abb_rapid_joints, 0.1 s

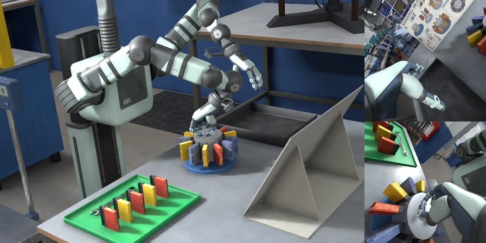R joints 127 -17 14 65 -36 -98 -148, 456 -34 101, 1 1 -100, -88 -47 -1, 3, tips 15 28 90, 15 50 91, 6 37 55, -9 35 49. L joints 158 53 49 129 66 -4 -21, 442 243 184, 0 1 -100, -100 4 0, 81, tips 13 10 103, 18 -89 104, 3 -89 105, -11 -90 102. Torso joints 597. Base. Camera 1416 -1276 784, -60 71 -37, 79 61 -9
T_ROB_R: MoveAbsJ [126.8,-17.2,14.3,65.0,-35.8,-97.7,-148.2], vmax, fine, tool0;
T_ROB_R: g_MoveTo 3.1;
T_ROB_R: Set_thumb [14.7,28.2,90.5];
T_ROB_R: Set_index [15.2,50.4,90.9];
T_ROB_R: Set_middle [5.6,37.5,55.2];
T_ROB_R: Set_ring [-8.5,35.3,48.8];
T_ROB_L: MoveAbsJ [157.7,52.6,48.9,129.1,65.9,-4.4,-21.3], vmax, fine, tool0;
T_ROB_L: g_MoveTo 80.6;
T_ROB_L: Set_thumb [12.6,10.3,103.3];
T_ROB_L: Set_index [17.7,-89.0,104.3];
T_ROB_L: Set_middle [3.4,-89.5,105.3];
T_ROB_L: Set_ring [-10.6,-90.1,102.1];
Set_torso [596.6];
Set_base [0.0,0.0,0.0];

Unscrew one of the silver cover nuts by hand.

T_ROB_R: MoveAbsJ [126.8,-17.1,14.3,65.1,-35.6,-97.6,-148.1], vmax, fine, tool0;
T_ROB_R: g_MoveTo 1.8;
T_ROB_R: Set_index [15.7,49.9,90.9];
T_ROB_R: Set_middle [5.6,37.0,54.6];
T_ROB_R: Set_ring [-8.5,35.3,49.6];
